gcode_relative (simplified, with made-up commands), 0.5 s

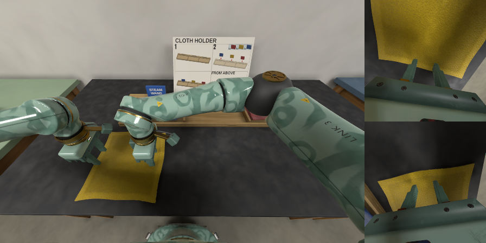R 370 106 40, -3 0 -100, -100 -2 3, 40. L 374 297 40, 0 0 -100, -100 -1 0, 40. Base. Head 0 49. Camera 179 0 448, 66 0 -75, 0 -100 0

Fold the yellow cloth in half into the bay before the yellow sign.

T1 G91 G1 X2.5 Y-1.0 Z-23.9 A-0.1 B-0.2 C0.2 S40.4
T2 G91 G1 X-0.5 Y-0.4 Z-22.6 A-0.2 B0.0 C0.6 S40.2
